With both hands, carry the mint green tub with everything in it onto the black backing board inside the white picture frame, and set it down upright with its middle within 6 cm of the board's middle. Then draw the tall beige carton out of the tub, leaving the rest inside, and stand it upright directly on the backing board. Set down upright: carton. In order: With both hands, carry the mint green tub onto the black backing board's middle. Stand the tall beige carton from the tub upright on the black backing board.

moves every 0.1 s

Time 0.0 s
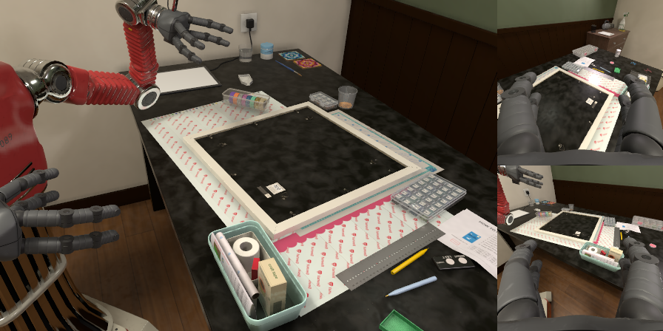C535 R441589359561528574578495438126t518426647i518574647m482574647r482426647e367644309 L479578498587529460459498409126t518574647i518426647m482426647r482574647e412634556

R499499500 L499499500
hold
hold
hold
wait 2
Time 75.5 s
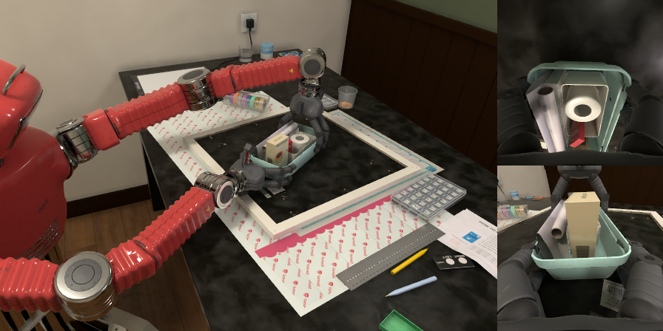C535 R516654478560523577579500438110t518438647i518564647m482559647r482445647e427647371 L541653508496600496579501439107t518560646i518437645m482437645r482559646e465616516

hold
hold
hold
hold
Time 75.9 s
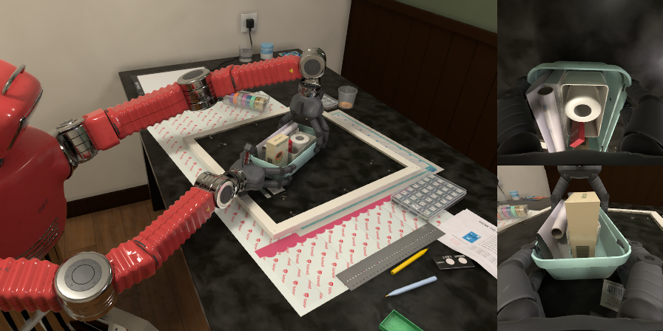C535 R516654478560523577579500438110t518438647i518564647m482559647r482445647e427647371 L541653508496600496579501439107t518560646i518437645m482437645r482559646e465616516

hold
hold
hold
hold
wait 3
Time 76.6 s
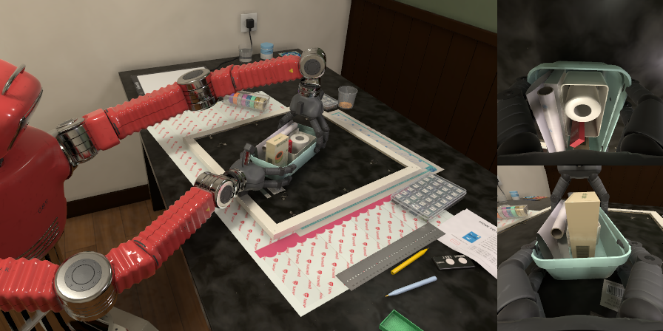C535 R516654478560523577579500438110t518438647i518564647m482559647r482445647e427647371 L541653508496600496579501439107t518560646i518437645m482437645r482559646e465616516

hold
hold
hold
hold
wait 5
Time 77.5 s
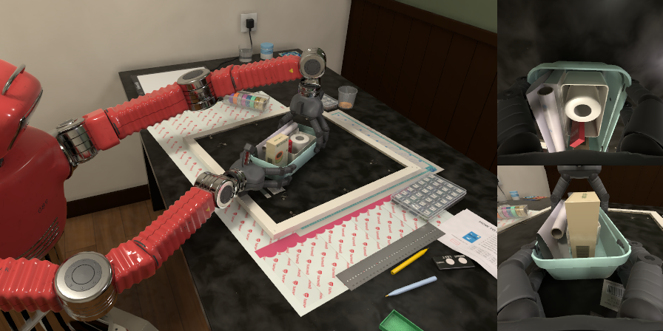C535 R516654478560523577579500438110t518438647i518564647m482559647r482445647e427647371 L541653508496600496579501439107t518560646i518437645m482437645r482559646e465616516

hold
hold
hold
hold
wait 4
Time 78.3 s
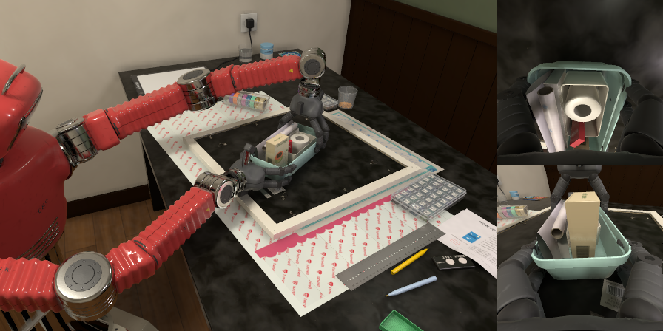C535 R516654478560523577579500438110t518438647i518564647m482559647r482445647e427647371 L541653508496600496579501439107t518560646i518437645m482437645r482559646e465616516

hold
hold
hold
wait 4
Lt501466500i499546501m499548498r499449494
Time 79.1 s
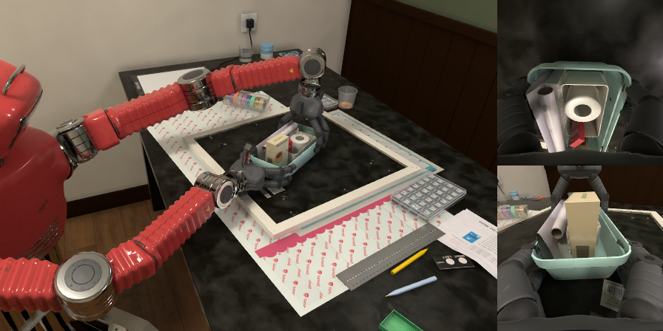C535 R516654478560523577579500438110t518438647i518564647m482559647r482445647e427647371 L541653508496600496579501439107t518560646i518437645m482437645r482559646e465616516

hold
hold
hold
hold
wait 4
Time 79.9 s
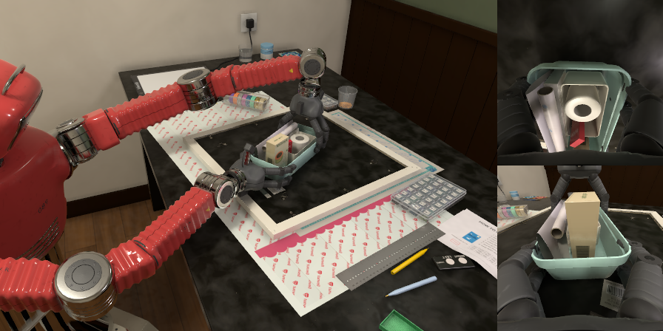C535 R516654478560523577579500439110t518438647i518564647m482559647r482445647e427647371 L541653508496600496579501439107t519560646i518437645m482437645r482559646e465616516

hold
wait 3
Rt500534500i500449496m500451493r500546493 Lt500476501i500533503m500534502r500463499
Rt500520503i500466502m500468501r500529501 Lt500493501i500510502m500510502r500489501
Rt500498502i500496503m500500503r500497503 Lt500501500i500500501m500500501r500500501
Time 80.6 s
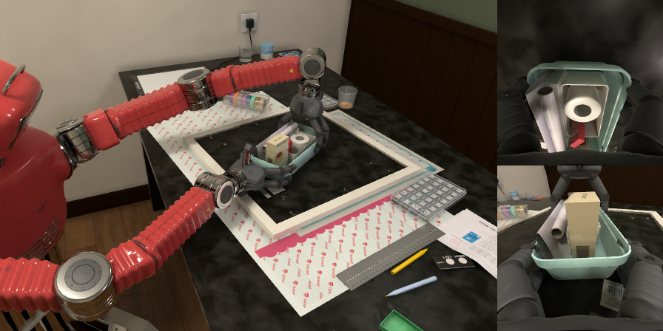C535 R516654477560523577579500439112t519437647i518564647m482559647r482444647e427647371 L541653508496600496579501439111t519561645i518435645m482435645r482560645e465616516

Rt500483497i500514497m500519497r500477497 Lr500500501
Rt500486497i500517495m500522495r500475494 Li500501501m500501501r500500501
Rt500488496i500516494 L500498500500501499500t500499501m500502501
Ri500506497m500507497r500493497 Lt500501501i500500501m500500501r500501500
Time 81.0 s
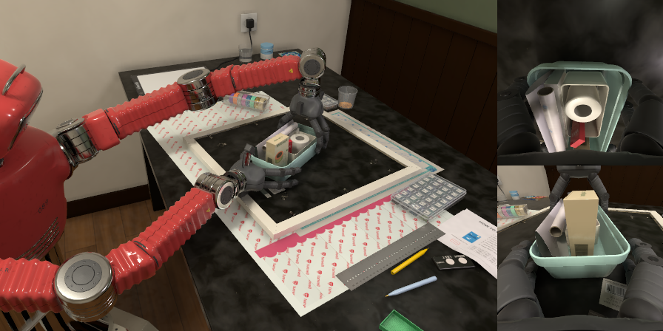C535 R517654477560523577579500439126t519420643i518581643m482580643r482420643e427647370 L541653509496600496579501439116t519564645i518432645m482433645r482563646e465616517

Ri500501500 Lt500505501i500497501m500497501r500507500
Rt500501500i500499501 Lt499508501i500494502m500494501r500512500
Lt499509500i500492500m500491500r500514499
Rm500500501 Lt499512497i500490498m500489498r500510498
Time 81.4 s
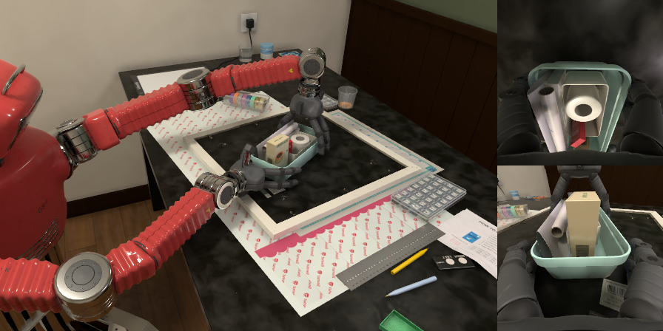C535 R516654477560523577579500439126t519420643i518580643m482581643r482419643e427647370 L541653509496600496579500438126t518575646i518422645m482423645r482578645e465616517

Lt500512495i500489495m500492497r500507497
Lt500506496m500497497
Rm500499500 Lt500501499i500499498r500502498
Li500504500
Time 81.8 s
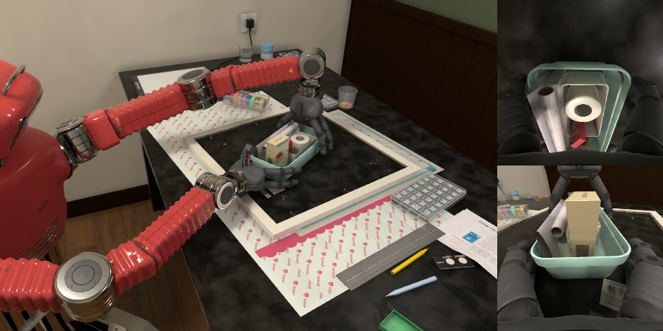C535 R516654477560523577579500439126t519420643i518580643m482580644r482419643e427648371 L541653508497600496579500438126t518583642i518415641m482418642r482582642e465616517

Li500504501
Lt500499500
hold
R498498499t500498499i500502499m500502499r500499499 L499497500
R494495493 L499492500501500499500
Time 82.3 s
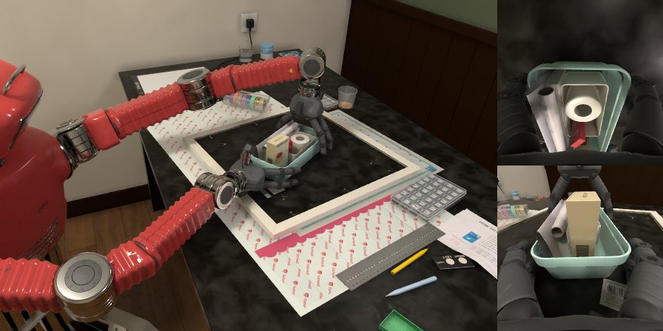C535 R516654477560523577579500439126t519419643i518580643m482580643r482419643e427648370 L541653508497600496579500438126t518582642i518418642m482418642r482582642e465616517

R489491486m500502499r500498499 L499485500503500498500
R482486478t500496497i500504497m500505497r500496497 L497475498505500496500
R476483473t500499499i500501499m500501499r500499499 L494467494506500495500
R474481472t500497498i500504497m500504497r500496498e495503462 L488464486508500493500
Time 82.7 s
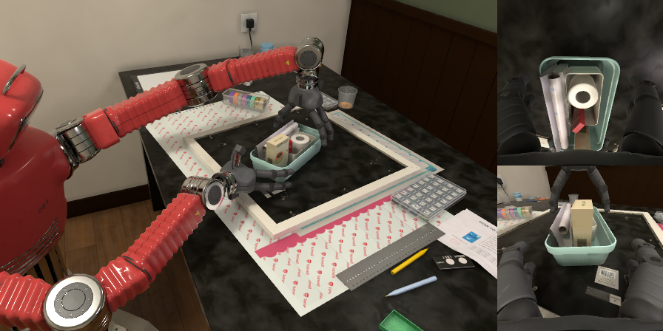C535 R511650470560523577579500438126t519416641i518583641m482584641r482417641e427650358 L541645508501600501579500438126t518582642i518418642m482418642r482582642e463612518

R473481473t500499500i500501499m500501499r500499500e494501464 L482467476510501492500t500499501i500502501m500502501r500498501
R472481475500500500500t500496497i500504497m500504497r500496497e493500467 L477474471510501492500t500496503i500505503m500505503r500495503e488489514
R473482478t500497498e493500472 L477481471509501492500t500494504i500507504m500507504r500494504
R477485483e494499478 L480488476508501494500t500492504i500509504m500509504r500492504
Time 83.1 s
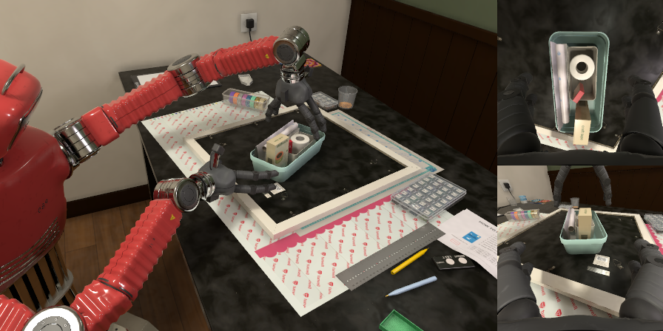C535 R499642458560523576578500438126t519413639i518586639m482586639r482414639e424650344 L534633498513598515578500437126t518579644i518421644m482421644r482579644e458607523

R481488486e494499481 L483493479507501495500t500490502i500506502m500510502r500490502
R484490488e495498485 L485496481506501495500t500491501i500507501m500510501r500489501
R485490490e495498487 L486496482505501495500i500507500r500490500
R486490490e496498487 L486496482505502496500t500497500i500509500m500506500r500490500
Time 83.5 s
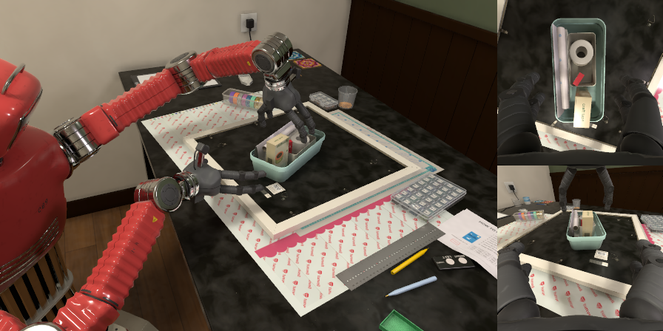C535 R491638452560523576579500438126t519412638i518588638m482588638r482412637e421650337 L527630489522594525577499436121t518567647i518431647m482433647r482566647e457606525

R487491490e496499488 L486496482506502496500t500495500i500509500m500506500r500495500
R487491490e495499488 L487497483506501495500t500493500i500510500m500508500r500494500
R486490490e495497488 L486496483505501495500t500491500i500510500m500509500r500493500
R486491491e495497489 L487497484505501496500t500492500i500511500m500511500r500490500
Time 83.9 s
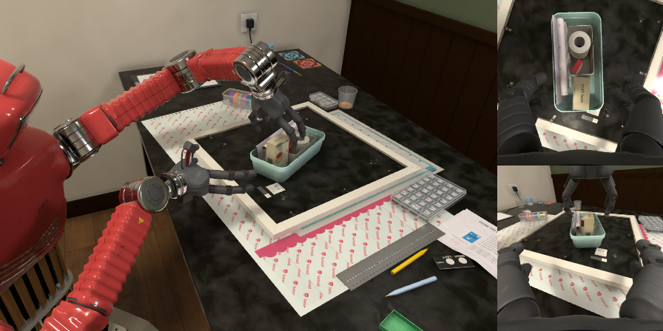C535 R485634447560523577579500438126t519412638i518588638m482588638r482412637e419649331 L520629481530589533575499434098t518559647i518444647m482443647r482556647e457604523

R489492492 L489498486505501497500t500493499i500511500m500511500r500489500
R491493494 L491497489504501497500t500493499i500510500m500511500r500490500
R493496496 L493497493502501498500t500493500i500504500m500505500r500495500
Lt500493500i500503500m500504500r500496500
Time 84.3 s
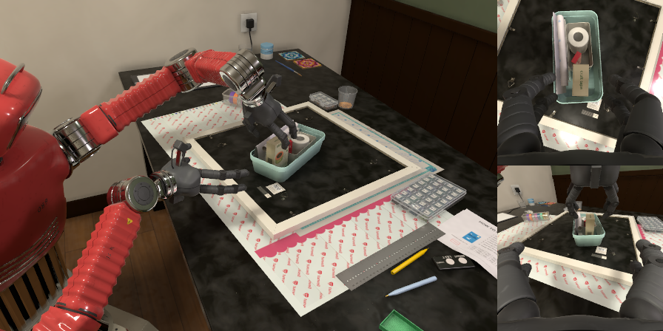C535 R481632444560523577579500438126t519412638i518588638m482588638r482412637e418648328 L517629476534586538574500433077t518549646i518456647m482455647r482545647e458603521

R499498500 Lt500500501i500506500m500506500r500494500
Lt500491499i500521497m500522497r500478497
Lt500500499i500499500m500499500r500501500
Lt500498500i500494501m500494501r500506501
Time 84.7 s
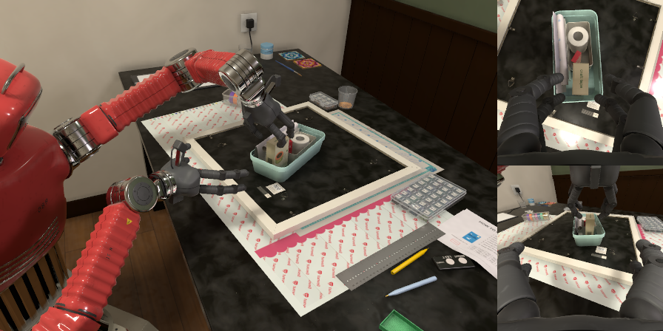C535 R481632444560523577579500438126t519412638i518588638m482588638r482412637e418648328 L517629476534586538574500433059t518543647i518467646m482468645r482532645e458603521

L499499500t500491500i500504500m500503500r500497500
L500502501t500488499i500520497m500520497r500480497
L501506502t500501500i500500499m500501500r500499500
L503510504500501500500t500502501i500496501m500496501r500504501
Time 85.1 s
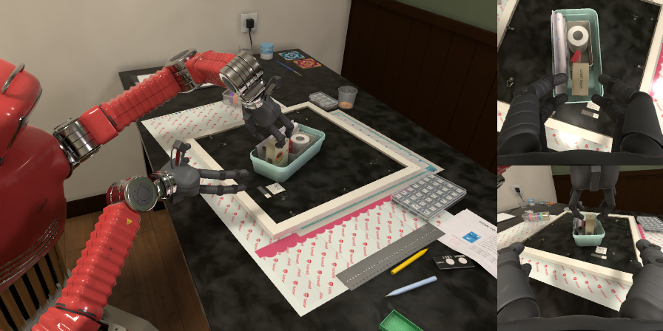C535 R481632444560523577579500438126t519412638i518588638m482588638r482412637e418648328 L517630476534586538574500433047t518535646i518473645m482473645r482527645e458604522

L505514506t500499500i500496501m500496501r500504501
L505515507t500495500i500502500m500502500r500498500
L505513507t500495500i500503500
L503508505t500495500
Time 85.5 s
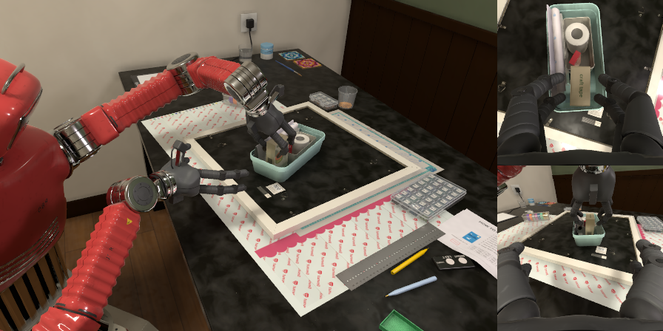C535 R481632444560523577579500438126t519412638i518588638m482588638r482412637e418648328 L520637479535586538574500433049t518534647i518469646m482469646r482531646e458607524

L501503502i500506499m500506499r500494499
Lt500499500i500501500m500501500r500499500
Lt500499500i500499500m500499500
Lt500497500i500502501m500502501r500498501
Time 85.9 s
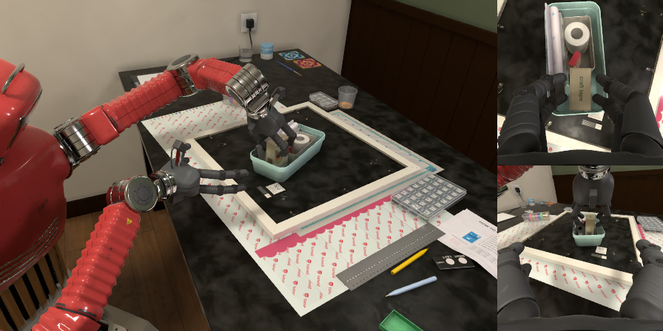C535 R481632444560523577579500438126t519412638i518588638m482588638r482412637e418648328 L520638479535586538574500432044t518531647i518471646m482471646r482529646e458608525

Lt500495500i500504500m500504500r500496500
Lt500495500m500505500r500495500
Lt500495500i500505500m500505500r500495500
Lt500495500i500504500m500505500r500495500
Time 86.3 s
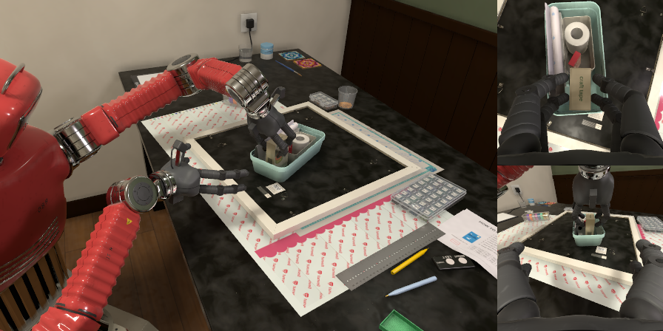C535 R481632444560523577579500438126t519412638i518588638m482588638r482412637e418648328 L520638479535586538574500432034t518525646i518475646m482475647r482524647e458608525

Lt500495500i500504500m500505500r500495500
Lt500495500i500505500m500505500r500495500
Lt500501500i500501500m500501500r500500499
Lt500496499i500506498m500507498r500494498
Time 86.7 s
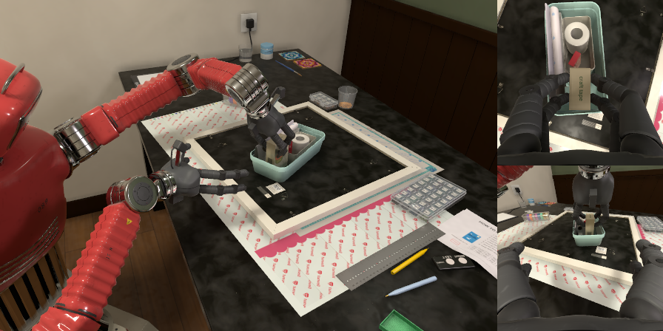C535 R481632444560523577579500438126t519412638i518588638m482588638r482412637e418648328 L520638479535586538574500432028t518521647i518478647m482478647r482522647e458608525

Lt500491497i500512496m500513496r500487496
Lt500487496i500516495m500517494r500482494
Lt500489496i500516495
hold
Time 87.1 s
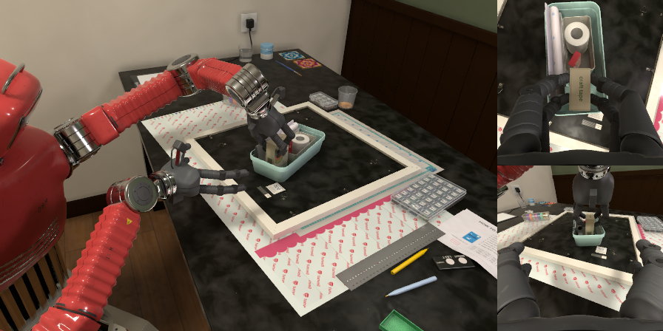C535 R481632444560523577579500438126t519412638i518588638m482588638r482412637e418648328 L520638479535586538574500432024t518520646i518479646m482480647r482520646e458608525

hold
L499491501e498494499
L499483501
L499472500
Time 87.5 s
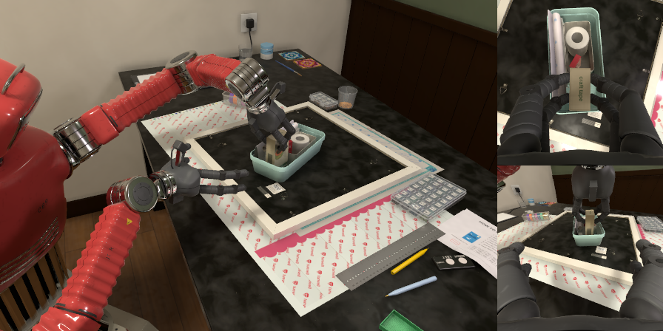C535 R481632444560523577579500438126t519412638i518588638m482588638r482412637e418648328 L520633479535586538574500432024t518520646i518479646m482480647r482520646e457606524

L499466500
L499463500e497481490
L499464500e495478490
L499471500e495482492
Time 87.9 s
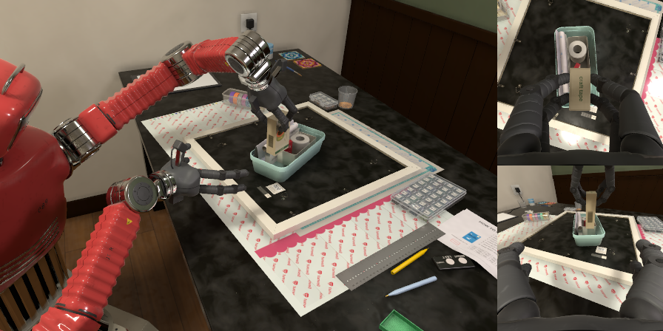C535 R481632444560523577579500438126t519412638i518588638m482588638r482412637e418648328 L520619479535586537574500432024t518520646i518479646m482480647r482520646e456598520

L499481500e496487494
L500490501
hold
hold
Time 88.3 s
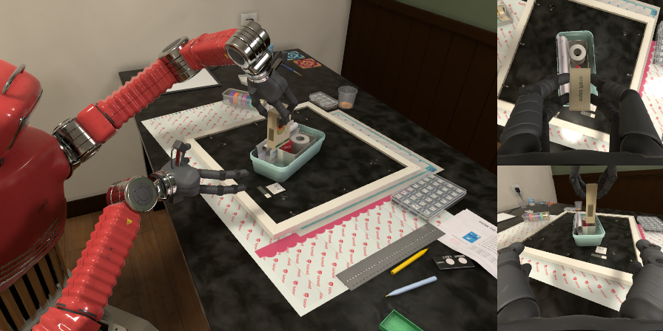C535 R481632444560523577579500438126t519412638i518588638m482588638r482412637e418648328 L520615479535586538574500432024t518520646i518479646m482480647r482520646e455595519

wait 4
L499498500
hold
hold
hold
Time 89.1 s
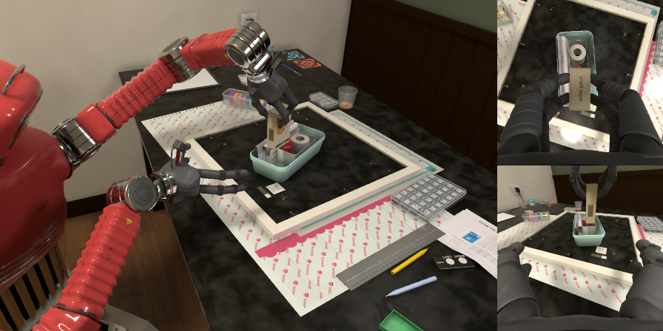C535 R481632444560523577579500438126t519412638i518588638m482588638r482412637e418648328 L520615479535586538574500432024t518520646i518479646m482480647r482520646e455595519

hold
hold
hold
hold
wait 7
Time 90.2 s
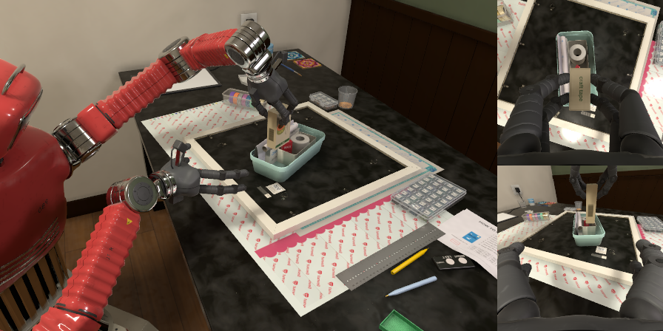C535 R481632444560523577579500438126t519412638i518588638m482588638r482412637e418648328 L520615479535586538574500432024t518520646i518479646m482480647r482520646e455595519

hold
hold
hold
hold
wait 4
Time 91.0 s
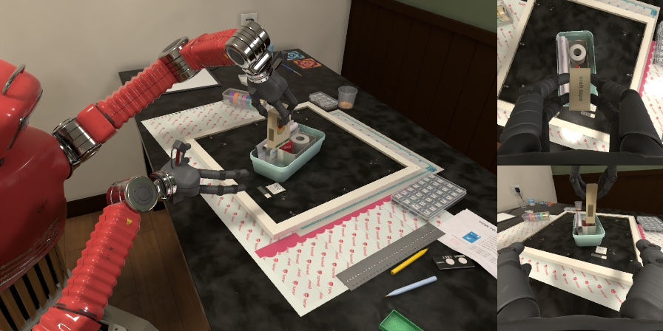C535 R481632444560523577579500438126t519412638i518588638m482588638r482412637e418648328 L520615479535586538574500432024t518520646i518479646m482480647r482520646e455595519

hold
hold
hold
hold
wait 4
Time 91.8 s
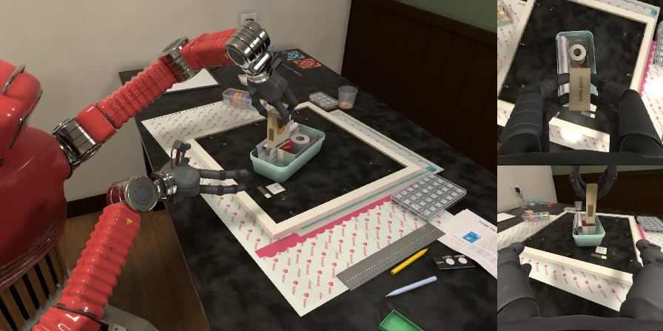C535 R481632444560523577579500438126t519412638i518588638m482588638r482412637e418648328 L520615479535586538574500432024t518520646i518479646m482480647r482520646e455595519

hold
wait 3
Li500516494m500517493r500485495
L501498499
L507498497
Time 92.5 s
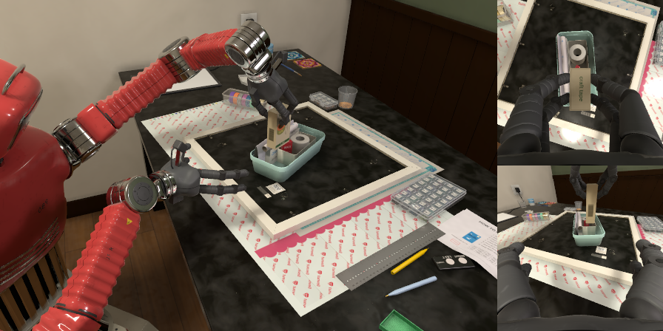C535 R481632444560523577579500438126t519412638i518588638m482588638r482412637e418648328 L520615479535586538574500432024t518520646i518480646m482480646r482520646e455594518

L516498493
L526499489
L533498486
L540499484
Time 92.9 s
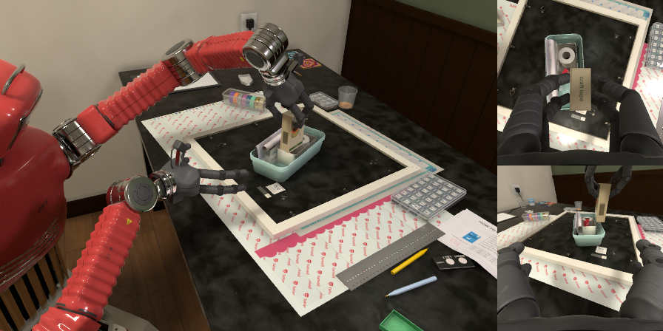C535 R481632444560523577579500438126t519412638i518588638m482588638r482412637e418648328 L531615475534586538574500433024t518520646i518480646m482480646r482520646e459594509

L540504483
L534516485
L524527490
L511535496
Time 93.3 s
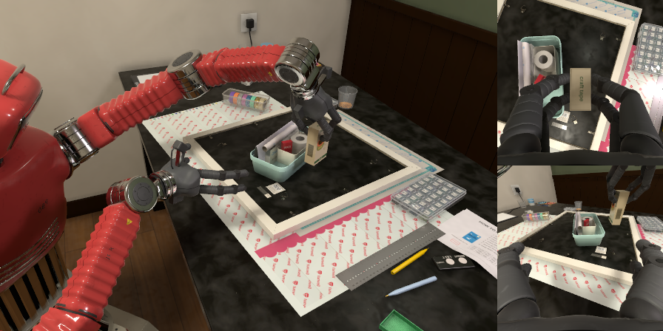C535 R481632444560523577579500438126t519412638i518588638m482588638r482412637e418648328 L546623468534586538574500433024t518520646i518480646m482480646r482520646e465597495

L502535499
L499530501
L499522501
L499515500
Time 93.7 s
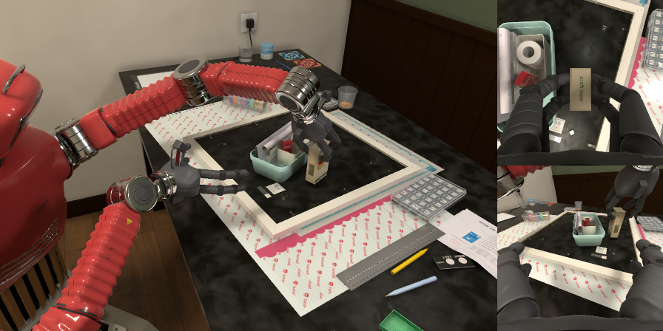C535 R481632444560523577579500438126t519412638i518588638m482588638r482412637e418648328 L546636468535586538574500433024t518520646i518480646m482480646r482520646e466603500

L499508500e500501502
L499503500
hold
hold
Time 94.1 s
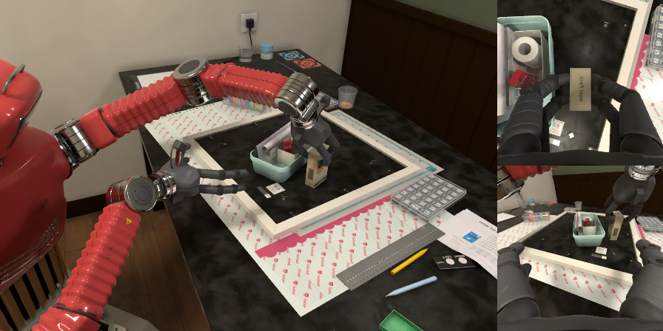C535 R481632444560523577579500438126t519412638i518588638m482588638r482412637e418648328 L546639468535586538574500432024t518520646i518480646m482480646r482520646e466603501

hold
Lt500493498i500510497m500510497r500490497
Lt500498499i500502499m500503499r500497499
Lt500501500i500499500m500499500r500501500
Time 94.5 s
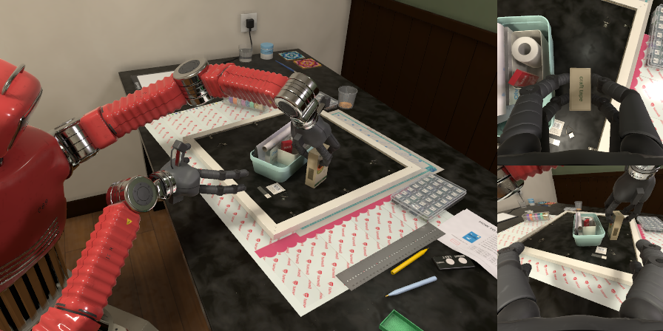C535 R481632444560523577579500438126t519412638i518588638m482588638r482412637e418648328 L546639468535586538574500432025t518520646i518479646m482479646r482521646e466603501

hold
Lt500501500r500501500
Lt500501500i500499500m500499500
Lt500504500i500497500m500497500r500503500
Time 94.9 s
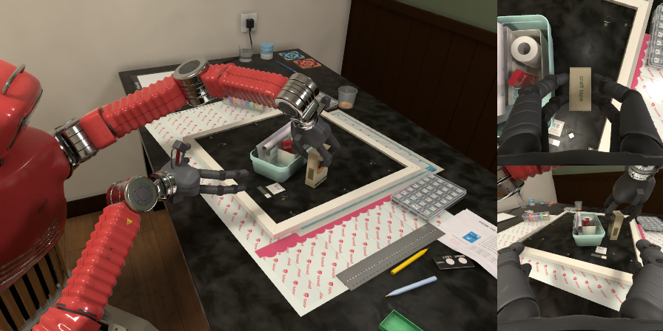C535 R481632444560523577579500438126t519412638i518588638m482588638r482412637e418648328 L546639468535586538574500432029t518523647i518477646m482477646r482523647e466603501

Lt500508500i500492500m500492500r500508500
Lr500507500
Lt500504500i500496500
hold
hold
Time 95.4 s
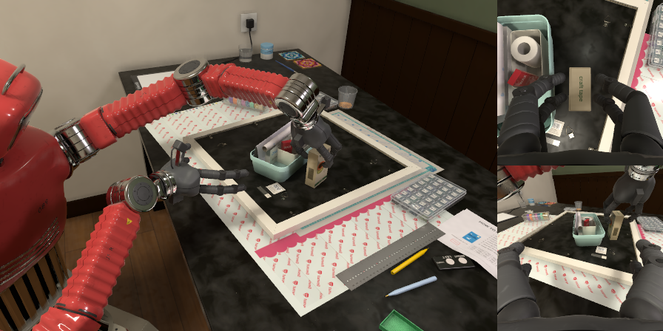C535 R481632444560523577579500438126t519412638i518588638m482588638r482412637e418648328 L546639468535586538574500432044t518530647i518470646m482470646r482530647e466603501

L499497500t500502500i500498500m500498500r500502500
L498493498
L496488496t500502500i500497500m500498500r500502500
L494482495t500504500i500495500m500495500r500505500
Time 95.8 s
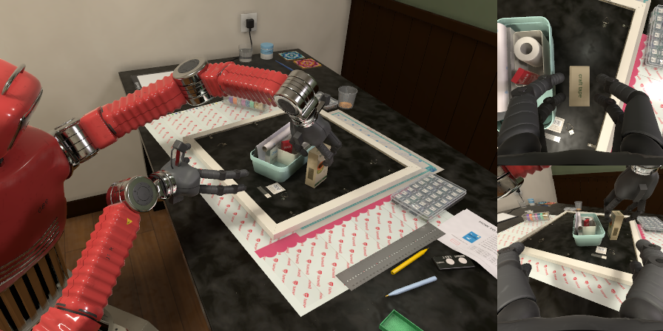C535 R481632444560523577579500438126t519412638i518588638m482588638r482412637e418648328 L545636467535586538574500432048t518532647i518468646m482468646r482532647e466602500

L492477493t500502500i500497500m500497500r500503500
L491474492t500505500i500495500m500495500r500505500
L491474491t500502500i500498500m500498500r500502500
L492474492t500505500i500495500m500495500r500505500
